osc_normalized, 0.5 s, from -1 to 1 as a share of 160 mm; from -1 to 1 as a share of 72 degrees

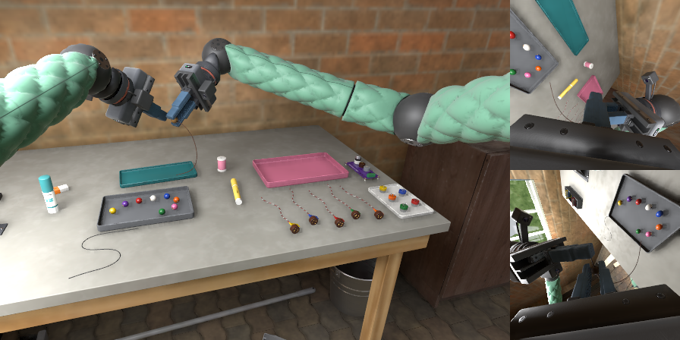R 871 -318 236, -6 83 -55, 4 -55 -84, 15. L 905 -306 239, 5 -80 -60, 5 -60 80, 0. Camera 282 193 480, 52 -73 -44, -81 -58 1

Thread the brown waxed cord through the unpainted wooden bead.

[0.000, 0.000, 0.000, 0.000, 0.000, 0.000, 1.00, 0.348, 0.023, -0.002, -0.001, -0.003, -0.003, 1.00]
